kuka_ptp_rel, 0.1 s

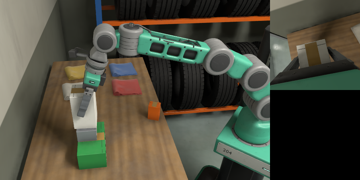R joints 47 33 18 32 -1 76 1, 528 -505 209, 24 -26 -94, -74 -67 -1, 102. Torso joints 470. Camera 1001 77 750, -67 -50 -55, -60 80 1

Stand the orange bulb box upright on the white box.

PTP_REL {A1 0.08, A2 -0.33, A3 -1.40, A4 -0.52, A5 -0.35, A6 2.29, A7 0.28}
GRIP(109.9)
